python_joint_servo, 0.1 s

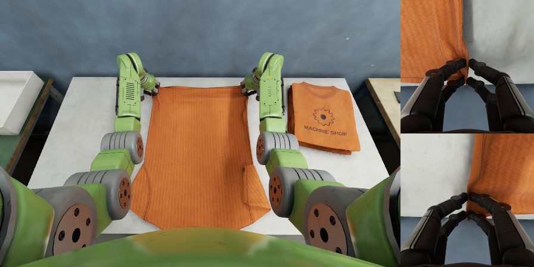R joints 5 27 14 60 156 97 49, 689 -232 64, 35 5 -93, -11 99 2, 0, tips 18 -5 148, 18 10 148, -18 7 148, -18 -8 148. L joints 5 25 19 56 156 95 50, 690 233 63, 35 -5 -93, 11 99 -1, 0, tips 19 8 148, 18 -8 149, -18 -10 148, -18 6 149. Torso joints 745. Base. Head 0 63. Camera 97 0 771, 45 0 -89, 0 -100 0
right.servo_j([0.092, 0.470, 0.248, 1.046, 2.715, 1.690, 0.862])
right.gripper.move(0.000)
right.move_thumb(0.018, -0.005, 0.148)
right.move_index(0.018, 0.010, 0.148)
right.move_middle(-0.018, 0.007, 0.148)
right.move_ring(-0.018, -0.008, 0.148)
left.servo_j([0.093, 0.443, 0.323, 0.978, 2.724, 1.662, 0.872])
left.gripper.move(0.000)
left.move_thumb(0.019, 0.008, 0.148)
left.move_index(0.018, -0.008, 0.149)
left.move_middle(-0.018, -0.010, 0.148)
left.move_ring(-0.018, 0.006, 0.149)
torso.move(0.745)
base.move(0.000, 0.000, 0.000)
head.move(-0.001, 1.101)

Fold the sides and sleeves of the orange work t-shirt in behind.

right.servo_j([0.085, 0.543, 0.202, 0.956, 2.718, 1.651, 0.882])
right.move_thumb(0.019, 0.016, 0.137)
right.move_index(0.018, -0.019, 0.133)
right.move_middle(-0.018, -0.019, 0.133)
right.move_ring(-0.018, 0.019, 0.133)
left.servo_j([0.088, 0.527, 0.264, 0.883, 2.726, 1.613, 0.911])
left.move_thumb(0.019, -0.013, 0.138)
left.move_index(0.018, 0.022, 0.132)
left.move_middle(-0.018, 0.017, 0.133)
left.move_ring(-0.018, -0.023, 0.132)
